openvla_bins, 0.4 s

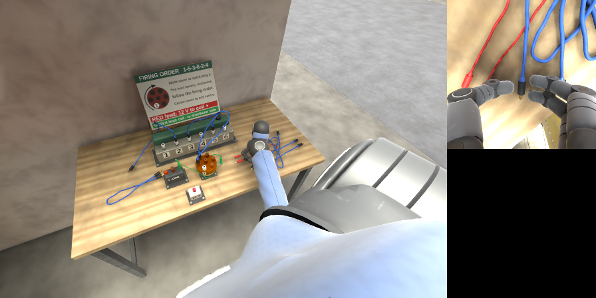R 169 81 1083, 0 65 76, 84 42 -36, 25, tips 0 -25 159, 15 23 160, -15 23 160. Base. Head -38 50. Camera 899, 0 -64 -77

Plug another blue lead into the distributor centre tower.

128 135 137 126 129 129 42 128 128 128 128 128 128 128 128 128 128 128 128 128 128
